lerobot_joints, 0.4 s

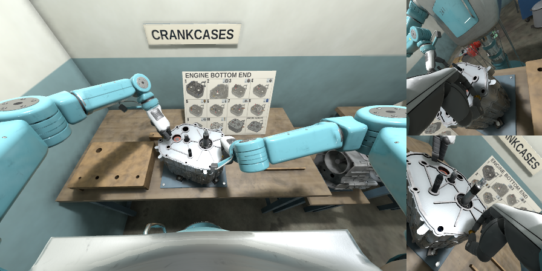R joints 79 35 -104 132 28 -86 99, 380 -91 182, 0 0 -100, 100 9 0, 1, tips 18 34 106, 19 56 108, 6 45 67. L joints 83 26 -94 60 122 -86 -107, 481 157 183, 0 -1 -100, 71 71 -1, 1, tips 18 -34 107, 19 -55 109, 7 -45 64. Torso joints 365. Base. Camera 123 -2 654, 61 -1 -79, -2 -100 0
{"right_j1.pos": 79.5, "right_j2.pos": 35.0, "right_j3.pos": -104.1, "right_j4.pos": 131.9, "right_j5.pos": 28.4, "right_j6.pos": -86.3, "right_j7.pos": 99.0, "right_grip.pos": 1, "right_thumb_x.pos": 17.7, "right_thumb_y.pos": 34.0, "right_thumb_z.pos": 106.4, "right_index_x.pos": 18.5, "right_index_y.pos": 55.7, "right_index_z.pos": 108.2, "right_middle_x.pos": 6.3, "right_middle_y.pos": 44.5, "right_middle_z.pos": 66.8, "left_j1.pos": 82.9, "left_j2.pos": 26.4, "left_j3.pos": -94.2, "left_j4.pos": 59.5, "left_j5.pos": 122.4, "left_j6.pos": -85.6, "left_j7.pos": -106.9, "left_grip.pos": 1, "left_thumb_x.pos": 18.1, "left_thumb_y.pos": -33.7, "left_thumb_z.pos": 107.0, "left_index_x.pos": 18.6, "left_index_y.pos": -55.1, "left_index_z.pos": 108.6, "left_middle_x.pos": 6.5, "left_middle_y.pos": -45.0, "left_middle_z.pos": 63.8, "t1.pos": 365.3, "forward.pos": 0.0, "left.pos": 0.0, "turn_left.pos": 0.0}

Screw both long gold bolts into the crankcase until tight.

{"right_j1.pos": 75.0, "right_j2.pos": 22.4, "right_j3.pos": -98.8, "right_j4.pos": 124.2, "right_j5.pos": 37.5, "right_j6.pos": -111.9, "right_j7.pos": 128.7, "right_grip.pos": 0, "right_thumb_x.pos": 18.3, "right_thumb_y.pos": 39.2, "right_thumb_z.pos": 104.1, "right_index_x.pos": 19.5, "right_index_y.pos": 49.0, "right_index_z.pos": 104.1, "right_middle_x.pos": 6.3, "right_middle_y.pos": 44.6, "right_middle_z.pos": 66.4, "left_j1.pos": 85.5, "left_j2.pos": 14.2, "left_j3.pos": -100.5, "left_j4.pos": 47.2, "left_j5.pos": 117.4, "left_j6.pos": -101.6, "left_j7.pos": -136.9, "left_grip.pos": 0, "left_thumb_x.pos": 18.2, "left_thumb_y.pos": -38.8, "left_thumb_z.pos": 104.8, "left_index_x.pos": 19.7, "left_index_y.pos": -48.9, "left_index_z.pos": 105.4, "left_middle_x.pos": 6.5, "left_middle_y.pos": -44.0, "left_middle_z.pos": 63.8, "t1.pos": 365.0, "forward.pos": 0.0, "left.pos": -0.2, "turn_left.pos": 0.0}
